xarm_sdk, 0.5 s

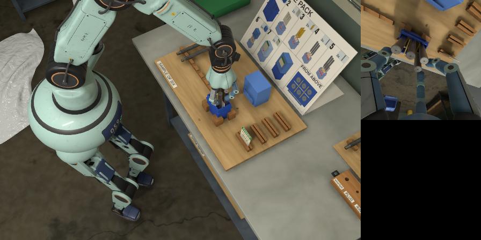R 430 137 960, 4 -6 -100, 69 -72 7, 59, tips 0 -72 146, 17 9 147, -18 10 146. Base. Camera 619 -594 2067, -22 47 -86, 94 34 -6
arm.set_servo_cartesian([430.5, 137.2, 959.7, 175.9, 0.7, 43.8])
arm.set_gripper_position(352)
arm.move_thumb(0.0, -72.1, 145.9)
arm.move_index(16.8, 9.2, 146.5)
arm.move_middle(-18.4, 10.2, 146.4)
base.move(0.0, 0.0, 0.0)

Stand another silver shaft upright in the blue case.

arm.set_servo_cartesian([418.8, 161.1, 986.1, 176.6, 1.1, 52.3])
arm.set_gripper_position(392)
arm.move_thumb(0.0, -82.5, 144.0)
arm.move_index(17.2, 8.7, 146.7)
arm.move_middle(-18.1, 10.0, 146.2)
